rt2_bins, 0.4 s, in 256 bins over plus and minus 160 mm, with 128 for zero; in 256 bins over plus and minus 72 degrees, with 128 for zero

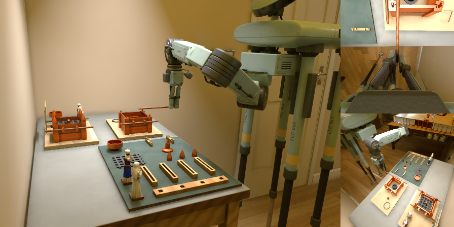R 501 -190 130, 0 0 -100, -3 -100 0, 6. Base. Camera 1008 834 383, -42 -87 -25, -90 43 3

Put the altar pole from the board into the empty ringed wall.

0 103 63 131 128 128 127 255 128 128 128
